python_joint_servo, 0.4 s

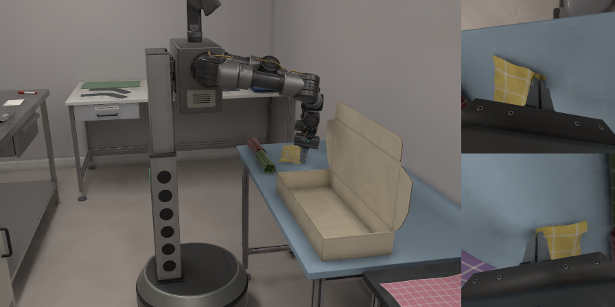R joints 81 11 -113 76 -58 7 87, 527 -86 21, -11 15 -98, -93 34 15, 2. L joints 81 -5 -130 38 -63 31 31, 601 116 19, -17 -1 -99, 93 -34 -16, 2. Torso joints 790. Base. Camera -221 -1989 776, 20 92 -34, 98 -21 -1
right.servo_j([1.419, 0.194, -1.978, 1.329, -1.019, 0.115, 1.518])
right.gripper.move(0.002)
left.servo_j([1.418, -0.089, -2.262, 0.662, -1.102, 0.548, 0.536])
left.gripper.move(0.002)
torso.move(0.790)
base.move(0.000, 0.000, 0.000)

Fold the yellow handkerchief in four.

right.servo_j([1.476, 0.224, -1.967, 1.502, -1.034, 0.057, 1.639])
right.gripper.move(0.003)
left.servo_j([1.495, 0.065, -2.103, 0.992, -1.140, 0.358, 0.640])
left.gripper.move(0.003)
